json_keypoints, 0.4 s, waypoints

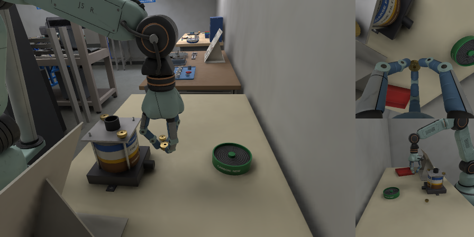R 447 -21 142, -2 1 -100, 100 -3 -2, 20, tips 0 -19 146, 16 8 145, -15 9 146. Base. Camera 500 -430 431, -4 88 -47, 100 2 -5
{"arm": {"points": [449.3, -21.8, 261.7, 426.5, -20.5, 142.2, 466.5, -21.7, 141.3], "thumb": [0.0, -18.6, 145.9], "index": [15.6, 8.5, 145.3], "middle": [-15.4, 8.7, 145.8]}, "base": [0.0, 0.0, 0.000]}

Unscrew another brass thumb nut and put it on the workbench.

{"arm": {"points": [455.8, -22.8, 159.6, 444.6, -14.8, 39.8, 464.1, -30.0, 39.5], "thumb": [0.0, -9.1, 141.7], "index": [4.6, 2.5, 140.3], "middle": [-3.5, 2.5, 139.7]}, "base": [0.0, 0.2, 0.000]}
